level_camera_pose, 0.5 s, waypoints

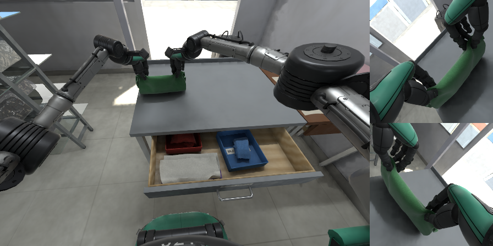R -40 341 590, -9 99 12, -54 -15 83, 3, tips 15 35 125, 20 53 126, 3 53 126, -13 48 122, -28 49 109. L -183 341 563, 5 99 15, -22 16 -96, 2, tips 15 -37 124, 19 -55 126, 4 -55 125, -12 -48 122, -28 -49 110. Base. Head -5 42. Camera 1267, 1 77 63, 100 -1 0
R490585398491599512446485583003t500500500i500500500m500500500r500500500l500500500 L454585391505599515478516404002t500500500i500500500m500500500r500500500l500500500 B500500500 E500500

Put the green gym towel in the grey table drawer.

R498576383492599506448491585000t504533486i499480491m502491495r500499499l500501500 L461575378506599509475510404000t503472487i500516493m501509496r500499500 E500501
